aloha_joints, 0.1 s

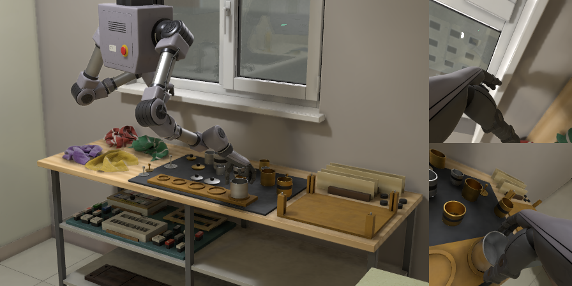R joints -47 20 110 -21 -38 62, 208 -401 95, 0 0 -100, 87 -49 0, 81, tips 15 -1 125, 25 95 126, 5 95 126, -11 41 65, -27 38 59. L joints -22 24 139 155 72 -163, 380 337 285, 21 55 -81, -94 -10 -31, 96, tips 15 12 123, 26 -105 124, 5 -106 125, -16 -106 122, -40 -102 103. Torso joints 646. Base. Camera -1452 -2158 970, 63 72 -28, 76 -65 1
[-0.382, 0.417, 2.422, 2.708, 1.259, -2.849, 1.00, 0.015, 0.012, 0.123, 0.026, -0.105, 0.124, 0.005, -0.106, 0.125, -0.016, -0.106, 0.122, -0.040, -0.102, 0.103, -0.813, 0.354, 1.925, -0.367, -0.658, 1.077, 0.85, 0.015, -0.001, 0.125, 0.025, 0.095, 0.126, 0.005, 0.095, 0.126, -0.011, 0.041, 0.065, -0.027, 0.038, 0.059, 0.646, 0.000, 0.000, 0.000]

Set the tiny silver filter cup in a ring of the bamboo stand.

[-0.382, 0.417, 2.422, 2.708, 1.259, -2.849, 1.00, 0.015, 0.012, 0.123, 0.026, -0.105, 0.124, 0.005, -0.106, 0.125, -0.016, -0.106, 0.122, -0.040, -0.102, 0.103, -0.853, 0.396, 2.013, -0.346, -0.717, 1.093, 0.84, 0.015, -0.001, 0.125, 0.025, 0.095, 0.126, 0.005, 0.095, 0.126, -0.012, 0.041, 0.065, -0.027, 0.038, 0.059, 0.646, 0.000, 0.000, 0.000]
